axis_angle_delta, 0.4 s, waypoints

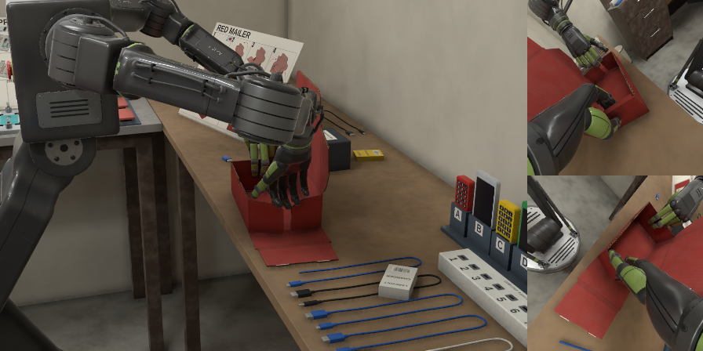R 406 -138 868, 5 -33 -94, 1 94 -33, 0, tips 64 96 79, 23 80 105, 5 84 111, -13 78 106, -32 68 91. L 425 147 849, 0 -12 -99, 8 99 -12, 2, tips 15 -41 121, 22 -57 123, 5 -58 123, -10 -43 56, -22 -42 51. Base. Camera -50 -1480 1471, 27 90 -35, 96 -29 -1

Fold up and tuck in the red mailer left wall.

right position: -0.2 -0.2 -1.1; rotation: -0.85 0.52 0.09 2.3; thumb: 0.0 0.0 0.0; index: 0.2 0.9 0.3; middle: -0.1 0.0 0.0; ring: -0.2 0.5 0.2; little: 0.0 0.1 0.0
left position: -0.1 -0.3 -2.0; rotation: 1.00 -0.05 0.00 12.5; gripper: 0.0; thumb: 0.5 -3.1 -1.7; index: -0.2 1.7 -0.7; middle: 0.0 1.5 -0.7; ring: 0.0 0.0 0.0; little: 0.0 0.0 0.0
base: 0.0 0.0 0.0
